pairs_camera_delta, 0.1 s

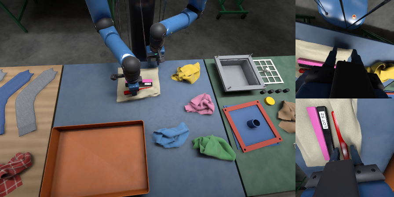R -80 -47 745, -6 39 92, 19 91 -37, 36. L 35 -218 813, -5 39 92, 99 -10 10, 47. Base. Camera 704, 6 -39 -92

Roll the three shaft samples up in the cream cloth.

R: position x=-1 y=+1 z=+4 rotation rx=-0.1 ry=+0.0 rz=+0.0 | L: position x=+0 y=+0 z=+0
